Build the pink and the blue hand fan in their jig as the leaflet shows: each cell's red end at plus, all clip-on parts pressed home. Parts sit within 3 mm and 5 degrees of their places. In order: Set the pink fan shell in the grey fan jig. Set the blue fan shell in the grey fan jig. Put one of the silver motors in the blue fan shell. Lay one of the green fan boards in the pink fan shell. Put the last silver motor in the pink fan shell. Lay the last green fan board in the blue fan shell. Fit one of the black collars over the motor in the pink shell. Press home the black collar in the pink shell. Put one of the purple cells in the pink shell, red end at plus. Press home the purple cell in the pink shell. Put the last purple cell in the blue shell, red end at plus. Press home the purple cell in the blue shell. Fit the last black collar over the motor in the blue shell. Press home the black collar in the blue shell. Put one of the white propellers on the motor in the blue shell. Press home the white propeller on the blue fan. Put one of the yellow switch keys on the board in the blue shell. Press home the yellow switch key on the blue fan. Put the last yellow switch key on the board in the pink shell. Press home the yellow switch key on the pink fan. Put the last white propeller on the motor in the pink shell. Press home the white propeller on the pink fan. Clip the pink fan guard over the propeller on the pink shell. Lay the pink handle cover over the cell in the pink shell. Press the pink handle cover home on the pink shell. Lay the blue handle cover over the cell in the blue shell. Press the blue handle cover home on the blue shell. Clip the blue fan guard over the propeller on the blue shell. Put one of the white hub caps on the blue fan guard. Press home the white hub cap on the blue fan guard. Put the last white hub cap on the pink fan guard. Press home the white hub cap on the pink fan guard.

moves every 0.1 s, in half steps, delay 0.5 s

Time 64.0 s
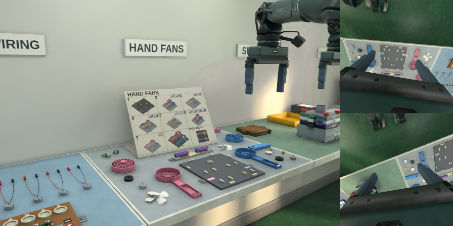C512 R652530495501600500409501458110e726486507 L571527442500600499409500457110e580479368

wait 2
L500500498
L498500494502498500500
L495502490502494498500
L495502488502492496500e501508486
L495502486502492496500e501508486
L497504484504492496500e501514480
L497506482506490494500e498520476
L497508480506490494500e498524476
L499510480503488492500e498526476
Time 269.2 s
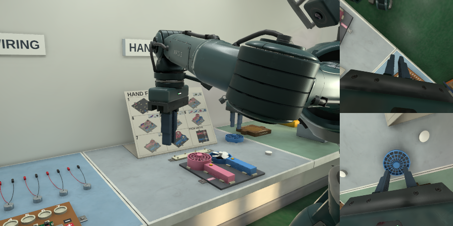C512 R585590572501600500450500587036e656514559 L502551395500600500456500410012e531508327

R496524498
R498534498
R498540500
R500532500
R500522500
R500512500
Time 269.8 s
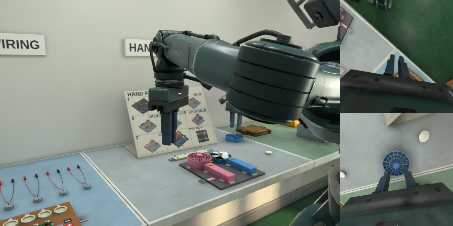C512 R585591572501600500450500587036e656514559 L502551395500600500456500410012e531508327

hold
hold
R500500500
hold
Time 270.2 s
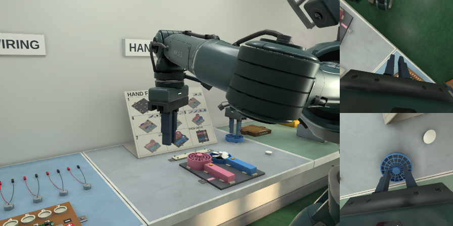C512 R585598571501600500450501587036e653515560 L502551395500600500456500410012e531508327

hold
R500500500500500500480
hold
hold
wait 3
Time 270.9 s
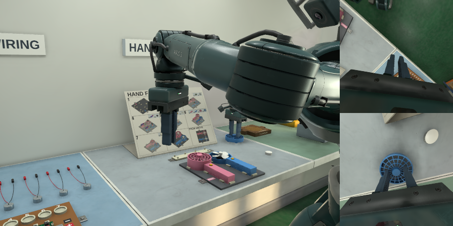C512 R585600571501600500450501587036e653515560 L502551395500600500456500410012e531508327

R500490498500498500496
R500470496500496500500
R490452479500488500500
R476444452500476500500
R467450428500466500500
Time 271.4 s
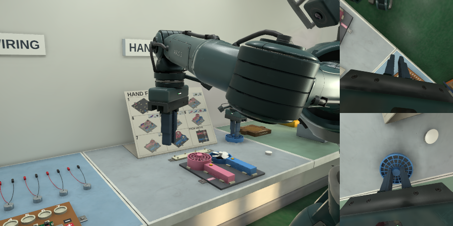C512 R585600571501600500450501587020e653515560 L502551395500600500456500410012e531508327

R459464411500458500500e466482504
R455478403500452500500
R452488399500448500500
R452496399500446498500
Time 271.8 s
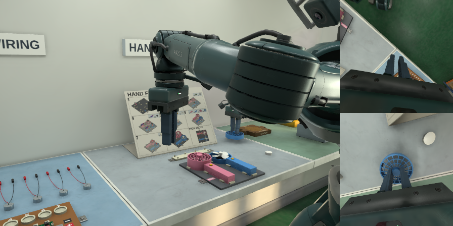C512 R584594569500600500446500584020e654514559 L502551395500600500456500410012e531508327

R452498397498444500500
R452500399498446500500
R452502399500448500500e405486491
R455504401500454500500e401486483
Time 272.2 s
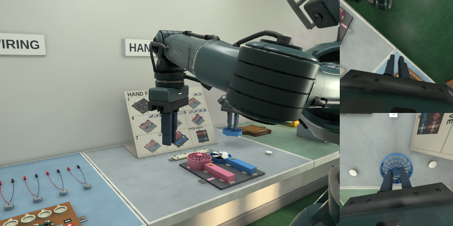C512 R576586551500600501424500564020e648511560 L502551395500600500456500410012e531508327

R455504403498460500500e402490477
R462506417498468500500
R469510434498478502500
R479512453500488502500
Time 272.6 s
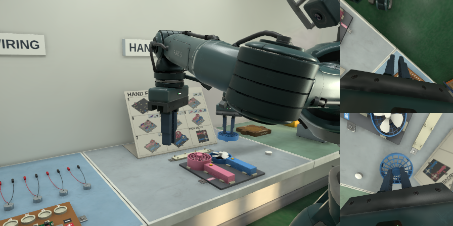C512 R566585529501600500404501528020e631509561 L502551395500600500456500410012e531508327

R488510475
R493508488
hold
hold
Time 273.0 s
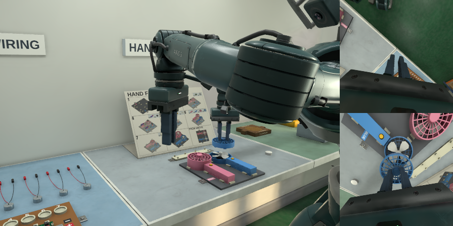C512 R557586509501600501400501498020e611507556 L502551395500600500456500410012e531508327

R500500500
hold
hold
R500506502498500500500
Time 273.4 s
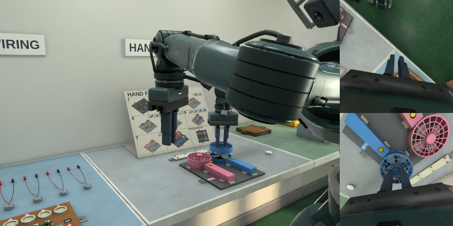C512 R555588502500600501400500493020e604508553 L502551395500600500456500410012e531508327

R500514502
R500520500
R500522500
R500518500
R500512500
R500508500
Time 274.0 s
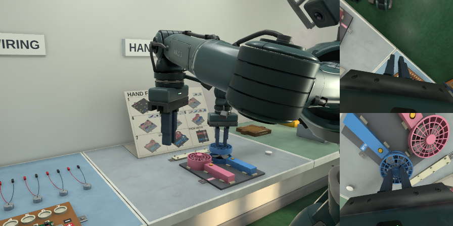C512 R554589502500600500400500493020e604508553 L502551395500600500456500410012e531508327

R500506500
hold
hold
R500508500
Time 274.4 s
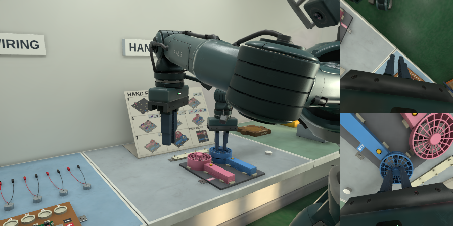C512 R554593502500600500400500493020e603511553 L502551395500600500456500410012e531508327

R500514500
R500522500
R500530500
R500532502500500500504
R500532502
R500534502498500500500
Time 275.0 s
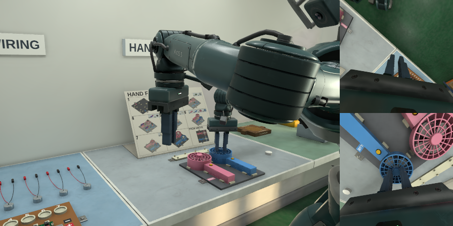C512 R554594502500600500400500493020e603511553 L502551395500600500456500410012e531508327

hold
hold
hold
hold
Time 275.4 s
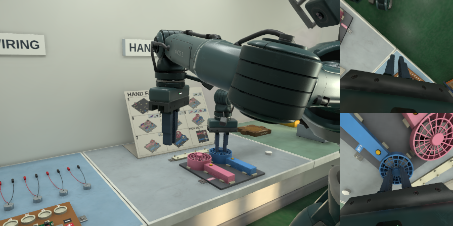C512 R554595502500600500400500493020e602512553 L502551395500600500456500410012e531508327

R500516502
R500502502
R500500500
hold
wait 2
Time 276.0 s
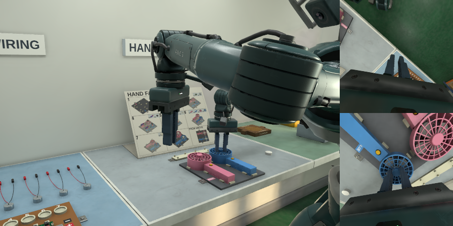C512 R554595502500600500400500493020e603512553 L502551395500600500456500410012e531508327

R500500500500500500524
hold
R500500502
hold
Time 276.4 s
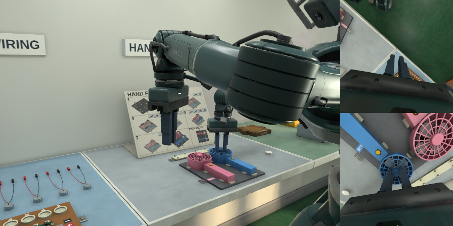C512 R554595502500600499400500493020e603512553 L502551395500600500456500410012e531508327

R500500500
hold
R500498500
R504482502
R514466505498498500500e521476507
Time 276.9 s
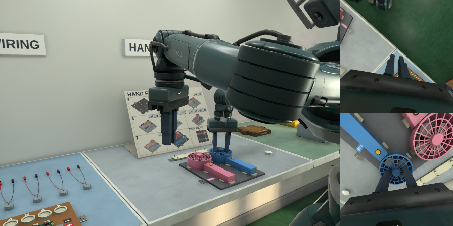C512 R554595502500600499400500493042e603512553 L502551395500600500456500410012e531508327

R543468515496496500500
R574478525494492498500
R593488531490490499500
R597494533488488499500
R599498533488486497500
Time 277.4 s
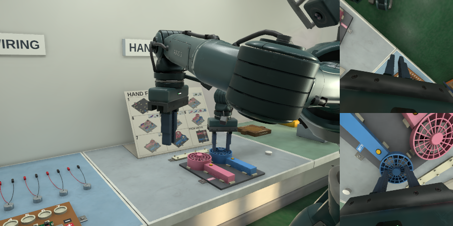C512 R555593502500600499400500493044e604511553 L502551395500600500456500410012e531508327

R601500533486484495500
R601502533486484495500
R603506535488484497500
R599512533490486497500
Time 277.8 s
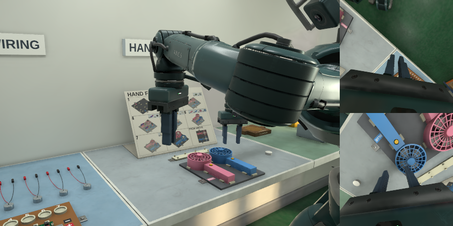C512 R568588507500600494401500488044e621509559 L502551395500600500456500410012e531509327

R588518530490490495500
R570522525494492496500
R549526518496494496500
R527524510
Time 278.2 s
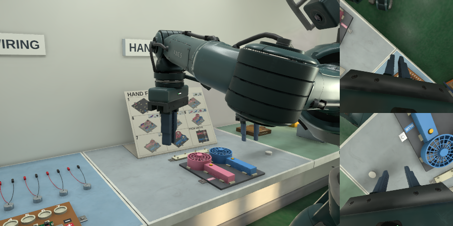C512 R589587514504599484403500477044e650514560 L502551395500600500456500410012e531509327

R510518505
R502510502
R500504500
hold
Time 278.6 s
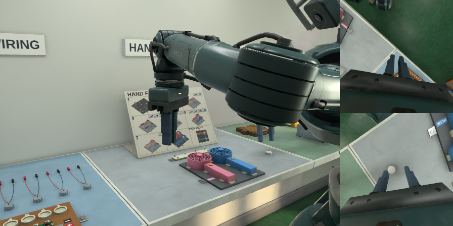C512 R608590521507597477405499469044e675519551 L502551395500600500456500410012e531509327

hold
hold
R498512502
R498524504
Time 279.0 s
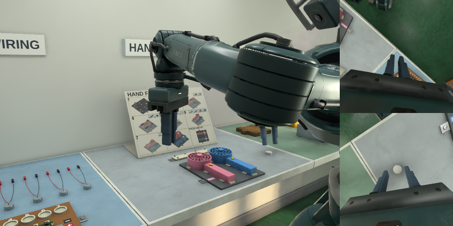C512 R612594522508597476405500467044e678520550 L502551395500600500456500410012e531509327

R498534504
R498540502e481492511
R500534500e481492513
R500522500e488494507
R500512500e496500502
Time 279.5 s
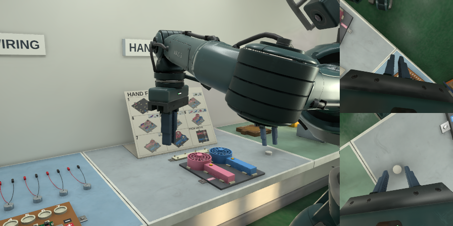C512 R611595522508597476405500468044e677520550 L502551395500600500456500410012e531509327

Re498500502
hold
hold
hold
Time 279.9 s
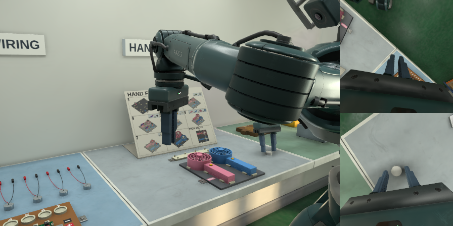C512 R611603523508597476405500468044e673518552 L502551395500600500456500410012e531508327

R500500500500500500480
hold
hold
hold
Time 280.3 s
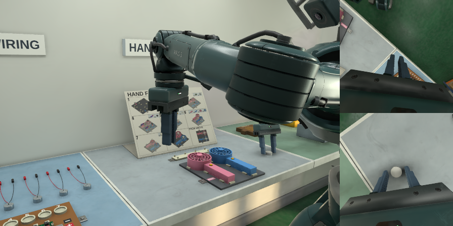C512 R611605523508597476405500468044e672518553 L502551395500600500456500410012e531508327

hold
hold
R500490500
R500472500500498500500
R490452497500492502500
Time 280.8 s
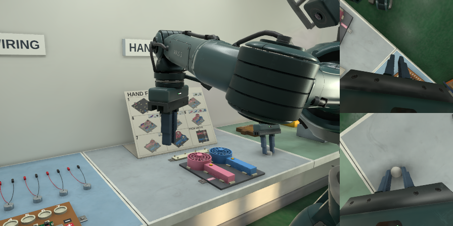C512 R611605523508597476405500468028e672518553 L502551395500600500456500410012e531508327

R477434492500484500500
R457432485500476500500
R436442477500470500500
R420456470500464500500
R411472468500462500500
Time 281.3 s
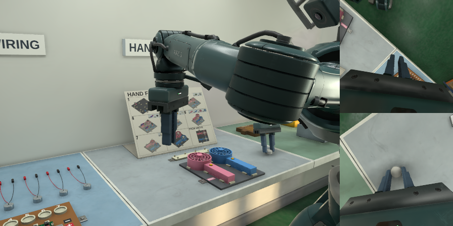C512 R611602523508597476406500467028e674518552 L502551395500600500456500410012e531508327

R409486469500462500500
R407494467498462500500
R407498467498462500500
R407500467500464502500
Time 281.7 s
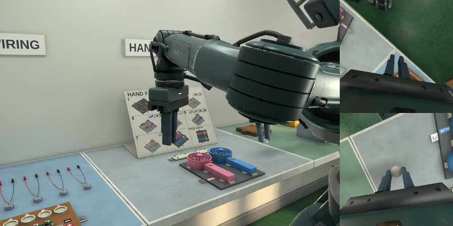C512 R603588520511597478412500452028e665517556 L502551395500600500456500410012e531508327

R409504469500466502500
R414506470500472502500
R426508475500478502500
R442508480500486500500
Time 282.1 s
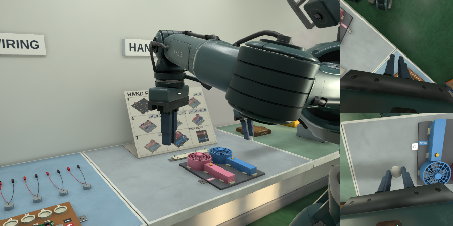C512 R583584513518597483430500429028e636513561 L502551395500600500456500410012e531508327

R461510485500492500500
R477512492
R488510497
hold
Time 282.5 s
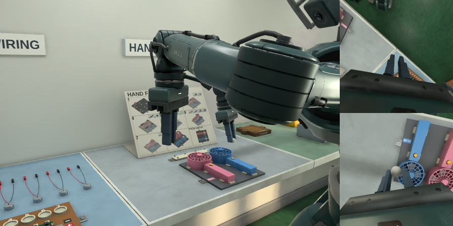C512 R564585506521597487449500414028e611513556 L502551395500600500456500410012e531508327

hold
hold
hold
hold
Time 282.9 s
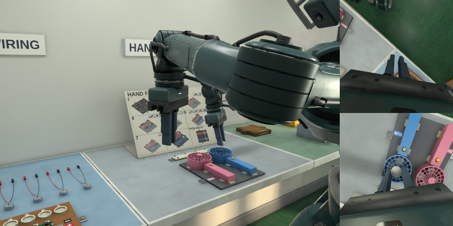C512 R555587502522597489456500410028e601514552 L502551395500600500456500410012e531508327

R502500500505500510500
R502500500509500519500
R504500502514502529500
R504500502518502533500e525484510
R502500500516500527500
R502498500509500517500
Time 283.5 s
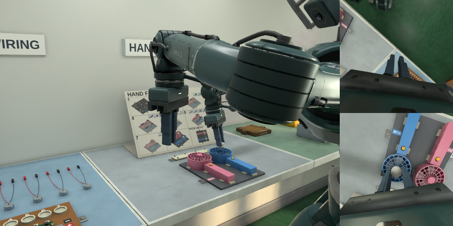C512 R554588502522597489456500410028e600514552 L502551395500600500456500410012e531508327

R500498500505500510500
hold
hold
hold
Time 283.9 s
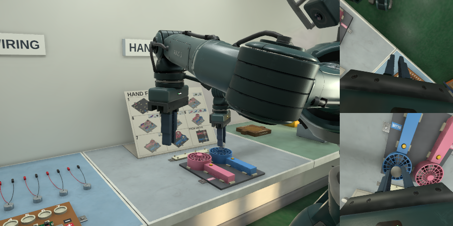C512 R555588502506600497455500411028e605512554 L502551395500600500456500410012e531508327

hold
R500506500
R498514500
R496520500
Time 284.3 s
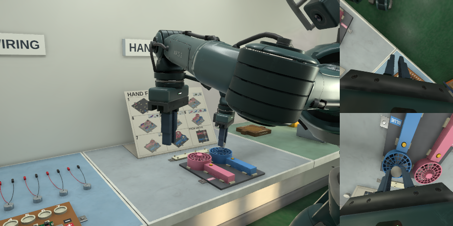C512 R555588502493600503455500411028e607511555 L502551395500600500456500410012e531509327

R498522498
R500518498
R500514500
R498508500
R500508500
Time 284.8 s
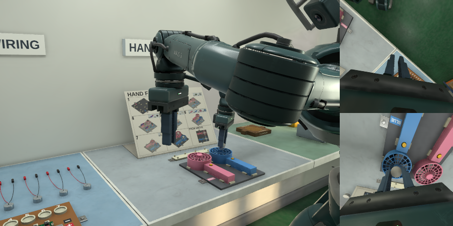C512 R555589502494600503455500411028e606512554 L502551395500600500456500410012e531509327

hold
hold
R502504500
hold
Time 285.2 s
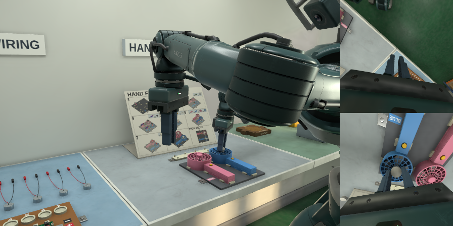C512 R555593502494600503455500410028e605514554 L502551395500600500456500410012e531509327

R502504500500500500510
R502504500500500500509
hold
hold
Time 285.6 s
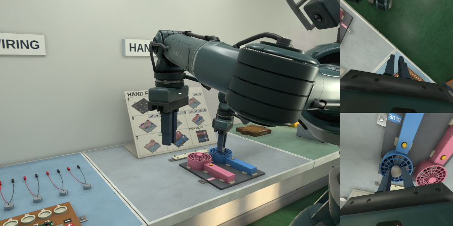C512 R554593502493600503455500410028e605514554 L502551395500600500456500410012e531509327

R500496500
R500488500
R500480500
R502480500495500492500
R502486502491500487500
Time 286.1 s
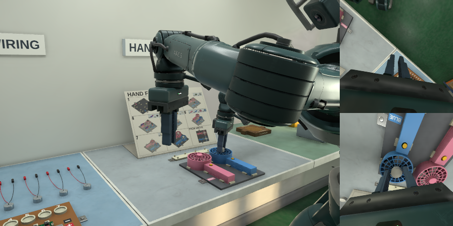C512 R555594502493600503455500410037e605515554 L502551395500600500456500410012e531509327

R500494502493500490500
R500498500
hold
hold
